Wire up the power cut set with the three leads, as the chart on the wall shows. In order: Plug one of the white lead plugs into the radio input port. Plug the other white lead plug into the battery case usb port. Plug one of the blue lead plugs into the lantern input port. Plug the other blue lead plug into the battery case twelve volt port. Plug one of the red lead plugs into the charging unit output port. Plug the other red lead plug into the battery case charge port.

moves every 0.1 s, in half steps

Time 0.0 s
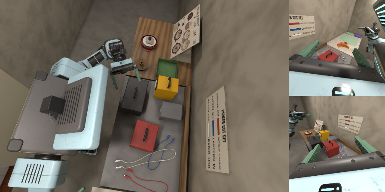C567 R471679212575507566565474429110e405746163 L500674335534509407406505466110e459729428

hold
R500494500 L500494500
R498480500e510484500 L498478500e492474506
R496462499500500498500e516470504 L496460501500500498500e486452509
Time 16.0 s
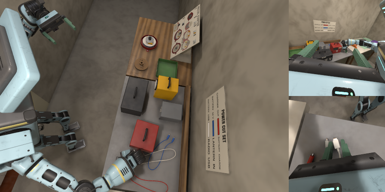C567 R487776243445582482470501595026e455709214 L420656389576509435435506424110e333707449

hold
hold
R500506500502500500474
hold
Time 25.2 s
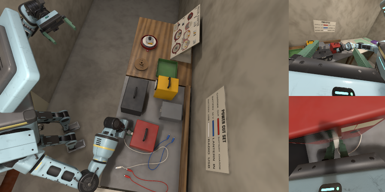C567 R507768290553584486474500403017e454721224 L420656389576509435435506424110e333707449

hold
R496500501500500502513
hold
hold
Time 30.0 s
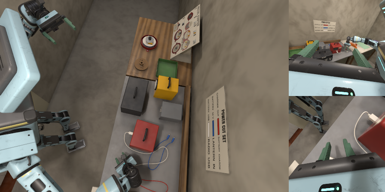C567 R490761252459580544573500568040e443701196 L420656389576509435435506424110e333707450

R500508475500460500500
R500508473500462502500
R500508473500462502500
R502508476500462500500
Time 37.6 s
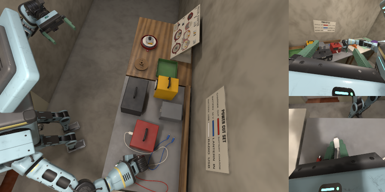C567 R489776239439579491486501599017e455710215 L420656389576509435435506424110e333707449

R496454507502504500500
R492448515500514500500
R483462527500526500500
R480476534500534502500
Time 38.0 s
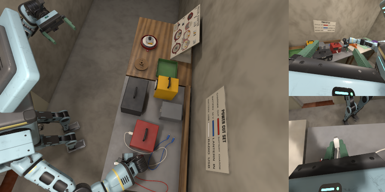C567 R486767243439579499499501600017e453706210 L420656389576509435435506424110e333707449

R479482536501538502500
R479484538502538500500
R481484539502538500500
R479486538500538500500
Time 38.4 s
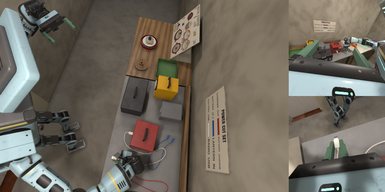C567 R482764251441579516527500596017e450705205 L420656389576509435435506424110e333707449

R481484539500538500500
R483486539502538500500
R484486541501538502500
R484488541501538502500
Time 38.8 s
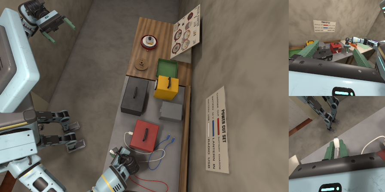C567 R478761260447579532553501585017e445703199 L420656389576509435435506424110e333707449

R486488542502538500500
R490490543500540500500
R491492545500538500500
R493492548500538500500
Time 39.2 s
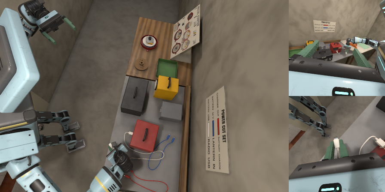C567 R476759268457579544572501569017e442701195 L420656389576509435435506424110e333707449

R493494548502538500500
R495496548502538500500
R495496548502538500500
R497496549500538500500
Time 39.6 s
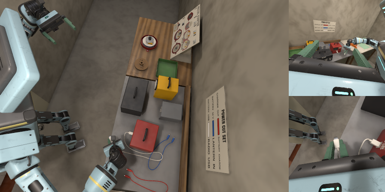C567 R475758280473579556590501543017e440699193 L420656389576509435435506424110e333707449

R499498549500538500500
R498500551500538500500
R499498549500538500500
R499498549502538500500e507498506
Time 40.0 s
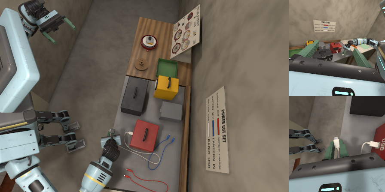C567 R475758291490579560599501516017e440700193 L420656389576509435435506424110e333707449

R499500549502538500500
R499500547500538500500
R499502547500538500500
R501500548500538500500
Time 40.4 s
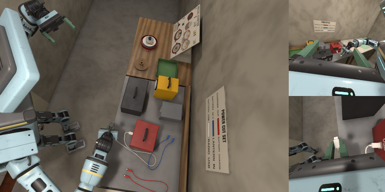C567 R475758301507579561599500488017e442702196 L420656389576509435435506424110e333707449

R499500547500540502500
R499500547500540502500
R499500547500540500500
R501500548500538500500
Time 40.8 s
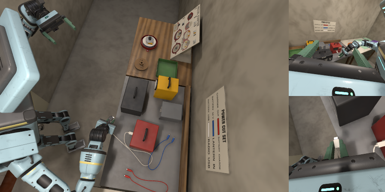C567 R474758311524579556592501461017e447708203 L420656389576509435435506424110e333707449

R502500546502540500500
R500500545502540500500
R500500545500540500500
R502500546500538500500
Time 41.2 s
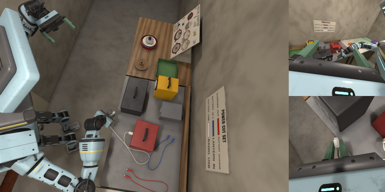C567 R475758321539579548577501436017e452719216 L420656389576509435435506424110e333707449

R502502544500538500500
R500502543500538500500
R500502545500538500500e514532588
R500504543500538500500
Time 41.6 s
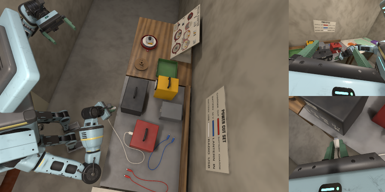C567 R475758330549579537559501419017e455727233 L420656389576509435435506424110e333707449

R502504544500538500500
R502506544500538502500e510506589
R502508544500538502500e516486588
R505510542500538500500e518474582
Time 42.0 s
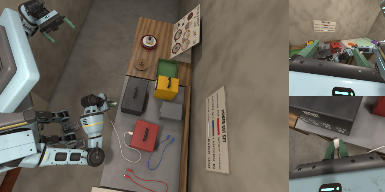C567 R475760340558579519530501405017e457729252 L420656389576509435435506424110e333707449

R503512540500538500500e514472581
R503510540500536500500e510470582
R503512540500536502500e506470581
R505514540500538502500e499468582
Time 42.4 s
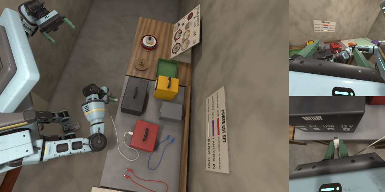C567 R476762349561579502503501400017e459723270 L420656389576509435435506424110e333707449

R505516538500538500500e494468579
R508516535500534500500e492472570
R512520527500528500500e491478555
R517520514500516500500e497480530
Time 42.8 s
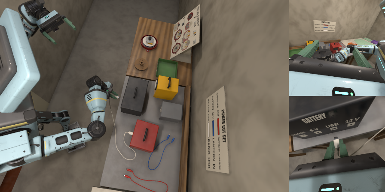C567 R479766355561578488479501402017e458717285 L420656389576509435435506424110e333707449

R520516503e504478509
R513510497e507486497
hold
R500502500
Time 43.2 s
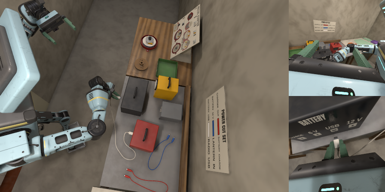C567 R481768355561579487479501402017e458714286 L420656389576509435435506424110e333707449

hold
hold
hold
R506500499
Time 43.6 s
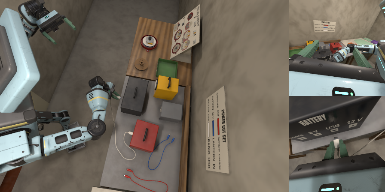C567 R481768355561578487479501402017e458714286 L420656389576509435435506424110e333707449

R511498496e507486497
R515498495e509480496
R517498498e507482496
R517500498e505488495
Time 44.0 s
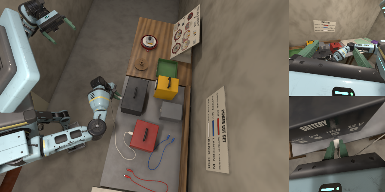C567 R484768354561578487479501402017e460711286 L420656389576509435435506424110e333707449

R513500497502500500500
R511500496
R511500498
R511500498
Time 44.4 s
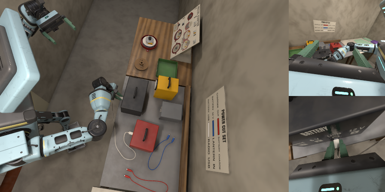C567 R487768354561579488479501402017e460710285 L420656389576509435435506424110e333707449

R513500497
R517500496500500502500
R521500497
R524500495500500500500
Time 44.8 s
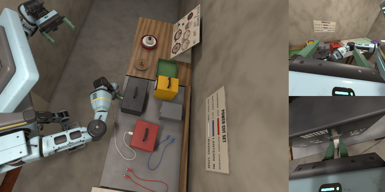C567 R488768353559580488479500402017e461710284 L419656389576509435435506424110e333707449

R526500496
hold
hold
hold
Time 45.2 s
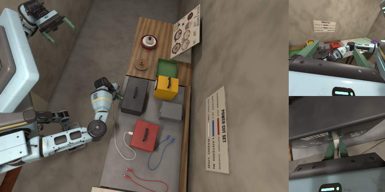C567 R489768353558581488479500402017e461710284 L420656389576509435435506424110e333707449

R509500498500500498500
R502500499500500500500
R498500500
R496502501
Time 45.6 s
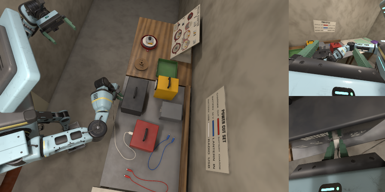C567 R489768353558580488479500402017e461710284 L420656389576509435435506424110e333707449

hold
hold
R496500501500500502513
hold
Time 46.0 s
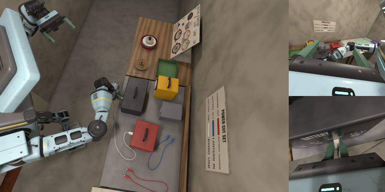C567 R489768353558580488479500402025e461710284 L420656389576509435435506424110e333707449

hold
hold
hold
hold
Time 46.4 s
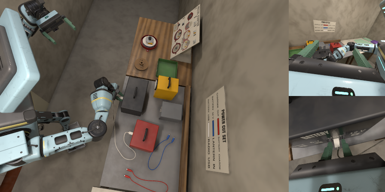C567 R488768353558581488479500402030e461710284 L420656389576509435435506424110e333707449

R492488500
R481474502500500500510
R471452501500496500500e509472496
R468440495500490500500e517450488
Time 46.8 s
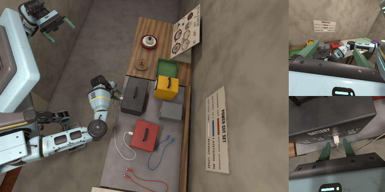C567 R484760354558581489482500402040e462707284 L420656389576509435435506424110e333707449

R476436478500480498500e525446463
R488440462500470498500e529454437
R498444454498464500500
R505446452498462500500
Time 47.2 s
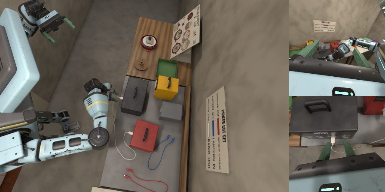C567 R482748346560580503504500400040e467697272 L420656389576509435435506424110e333707449

R516450450500462498500
R524458448500464498500
R533466446500464498500
R539470446500462498500
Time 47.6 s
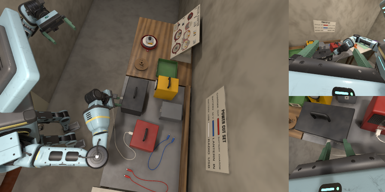C567 R487739334558579519531500405040e470691251 L420656389576509435435506424110e333707449

R544474443500462498500
R547476441500464498500
R546480443500464500500
R546480443500462498500
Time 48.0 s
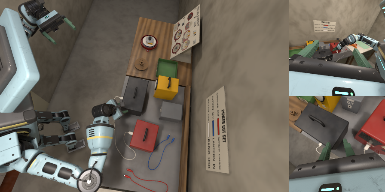C567 R497734322551579535556500417040e465688229 L420656389576509435435506424110e333707449

R547478441500462498500
R545478441500462500500
R544478443500462498500
R542480442502462499500
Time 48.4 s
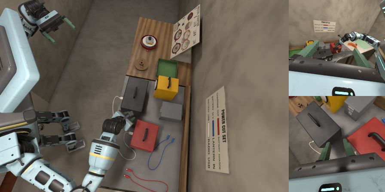C567 R507730310540578548577500436040e458686212 L420656389576509435435506424110e333707449

R542480442502462499500
R545478441500462498500
R545478441500462498500
R543480440500462498500
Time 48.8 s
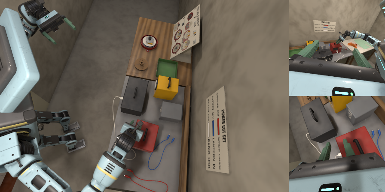C567 R516725297525578558591500460040e453685205 L420656389576509435435506424110e333707449

R543480440500462498500
R540480442500462498500
R540480442500462500500e514494520
R540482444500464500500
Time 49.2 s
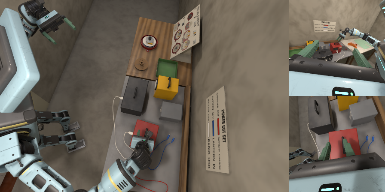C567 R525721284508577563599501486040e454685207 L420656389576509435435506424110e333707449

R531484456502472499500
R519490472502482499500
R509496486500490498500
R503498497
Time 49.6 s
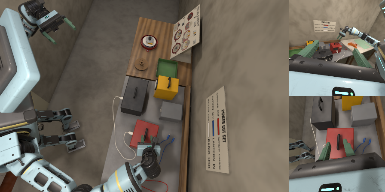C567 R528719278501576565600500498040e457685211 L420656389576509435435506424110e333707450

hold
hold
B502501499
B506504496
